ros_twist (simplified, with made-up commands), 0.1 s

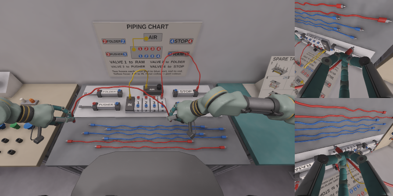R 405 -108 170, 29 45 -84, 39 75 54, 0, tips 0 -4 143, 6 2 147, -8 1 146. L 400 355 170, 40 -43 -81, -43 69 -58, 0, tips 0 4 143, 8 0 148, -7 -1 148. Base. Head 0 50. Camera 101 1 670, 64 0 -77, 0 -100 0

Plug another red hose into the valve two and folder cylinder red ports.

right_twist: {linear: {x: 0.034, y: 0.112, z: 0.004}, angular: {x: 0.59, y: -0.14, z: -0.21}}
right_gripper: {position: 0.037}
right_thumb: {thumb_x: 0.000, thumb_y: 0.000, thumb_z: 0.000}
right_index: {index_x: 0.000, index_y: 0.000, index_z: 0.000}
right_middle: {middle_x: 0.000, middle_y: 0.000, middle_z: 0.000}
left_twist: {linear: {x: 0.039, y: -0.007, z: -0.002}, angular: {x: -0.59, y: -0.25, z: 0.28}}
left_gripper: {position: 0.039}
left_thumb: {thumb_x: 0.000, thumb_y: -0.012, thumb_z: -0.012}
left_index: {index_x: -0.005, index_y: 0.000, index_z: -0.010}
left_middle: {middle_x: 0.005, middle_y: 0.005, middle_z: -0.010}
cmd_vel: {linear: {x: 0.000, y: 0.000}, angular: {z: 0.00}}
head: {pan: 0.00, tilt: 0.00}
